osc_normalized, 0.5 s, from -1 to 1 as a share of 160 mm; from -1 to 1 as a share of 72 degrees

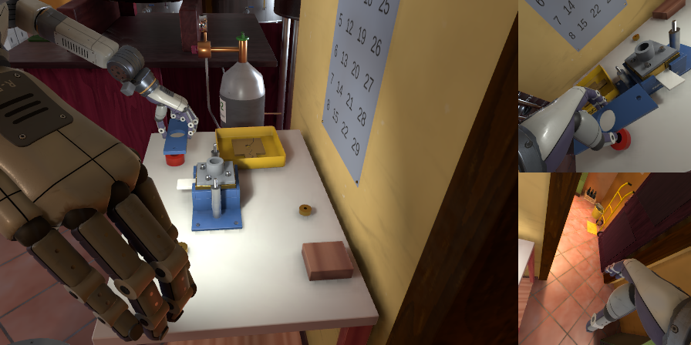R 624 -35 399, 0 0 -100, 100 0 0, 96, tips 15 -12 123, 21 106 124, 4 106 125, -13 107 122, -28 104 102. L 238 598 110, 2 2 -100, -88 -48 -3, 51, tips 15 -14 125, 24 -80 125, 6 -80 125, -10 -42 56, -22 -42 51. Base. Camera 785 -161 598, -30 77 -56, 92 38 3

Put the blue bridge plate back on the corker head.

[0.000, 0.000, 0.000, 0.000, 0.000, 0.000, -1.00, 0.000, 0.000, 0.000, 0.000, 0.000, 0.000, 0.000, 0.000, 0.000, 0.000, 0.000, 0.000, 0.000, 0.000, 0.000, 0.575, -0.322, 0.209, 0.000, 0.000, 0.000, 0.24, 0.000, 0.000, 0.000, 0.000, 0.000, 0.000, 0.000, 0.000, 0.000, 0.000, 0.000, 0.000, 0.000, 0.000, 0.000, 0.000, 0.000, 0.000]
